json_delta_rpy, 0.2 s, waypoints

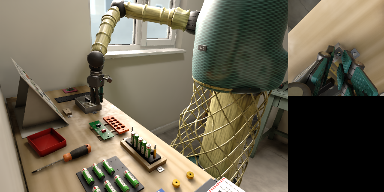R 694 -229 59, 1 -1 -100, 68 74 0, 18. Base. Camera 872 729 484, -41 -83 -38, -91 42 6

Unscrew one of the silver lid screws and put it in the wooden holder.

{"arm": {"position": {"x": -4.6, "y": -3.7, "z": -0.4}, "rotation": {"roll": 0.2, "pitch": -0.5, "yaw": -24.5}}}
